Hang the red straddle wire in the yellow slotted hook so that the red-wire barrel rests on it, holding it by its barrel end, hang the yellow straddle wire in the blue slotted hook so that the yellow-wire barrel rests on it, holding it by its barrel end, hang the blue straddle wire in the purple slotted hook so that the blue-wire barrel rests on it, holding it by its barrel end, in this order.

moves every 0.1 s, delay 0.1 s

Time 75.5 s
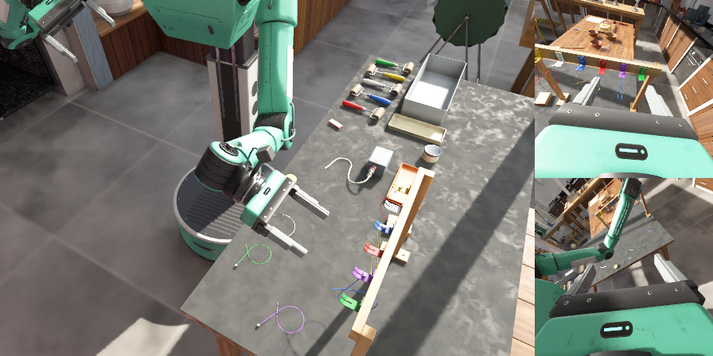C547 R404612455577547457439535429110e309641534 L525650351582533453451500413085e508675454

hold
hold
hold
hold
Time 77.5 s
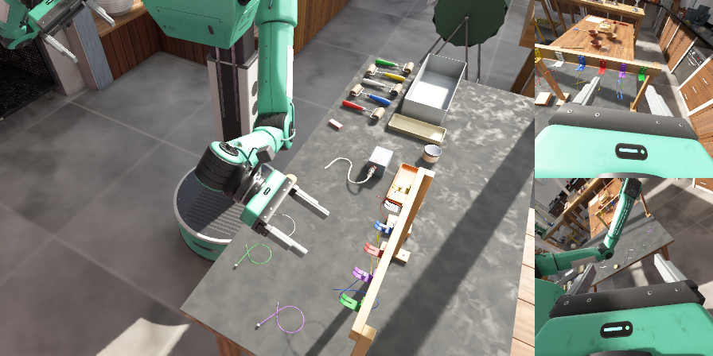C547 R404612455577547457439535429110e309641534 L525650351582533453451500413085e508675454

done
